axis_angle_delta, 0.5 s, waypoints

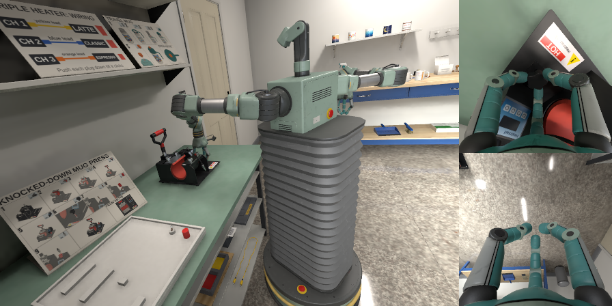R 104 -587 978, 0 0 -100, 100 -6 0, 14, tips 0 -15 147, 13 8 146, -13 7 146. L 541 267 867, 0 0 -100, -98 -17 0, 29, tips 0 22 146, 14 -15 145, -24 -7 146. Base. Camera -535 843 1372, 75 -54 -38, -63 -76 -15

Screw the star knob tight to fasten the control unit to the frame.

right position: 0.0 0.0 0.0; rotation: -0.99 0.12 -0.02 0.1; gripper: 1.4; thumb: 0.0 0.0 0.0; index: 0.0 0.1 0.0; middle: 0.0 0.1 0.0
left position: 0.0 0.2 0.1; rotation: 0.00 -0.01 -1.00 8.8; gripper: 1.4; thumb: 0.0 -1.1 -0.5; index: -1.1 0.9 -0.6; middle: 1.7 0.6 -0.7
base: 0.0 0.0 0.0
